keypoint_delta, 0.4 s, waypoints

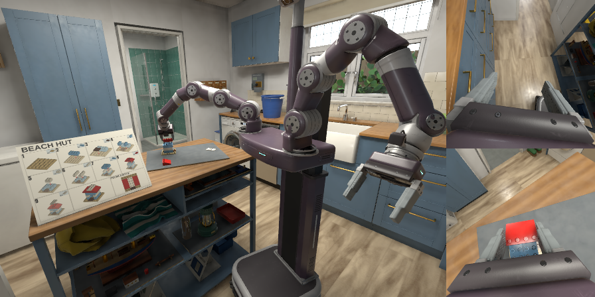R -399 355 1388, -11 77 63, 98 -1 19, 62. L 328 281 413, -60 74 -30, -41 3 91, 94. Base. Camera 464, -1 31 95, 100 4 0

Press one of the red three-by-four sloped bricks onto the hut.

R501503496507499502486501500 L501500500499500499499501499 B500500500
